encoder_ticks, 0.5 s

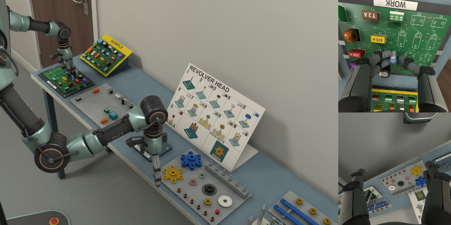R joints 21 21 93 21 -114 -89, 509 -357 244, 0 0 -100, 0 100 0, 126, tips 0 -75 146, 12 74 147, -12 74 147. L joints -8 45 66 52 -65 -81, 328 570 29, 1 -2 -100, -47 88 -2, 16, tips 0 17 145, 12 -15 146, -12 -18 147. Torso joints 926. Base. Camera 229 -1244 1245, 27 72 -64, 95 -30 6
2292,2287,3102,2292,752,1036,126,0,-75,146,12,74,147,-12,74,147,1953,2557,2796,2635,1311,1127,16,0,17,145,12,-15,146,-12,-18,147,926,0,0,2048

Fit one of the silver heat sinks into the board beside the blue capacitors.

2293,2287,3101,2292,752,1035,126,0,-75,146,12,74,147,-12,74,147,1928,2592,2890,2646,1268,1197,19,0,18,145,12,-17,147,-12,-18,147,926,0,0,2048
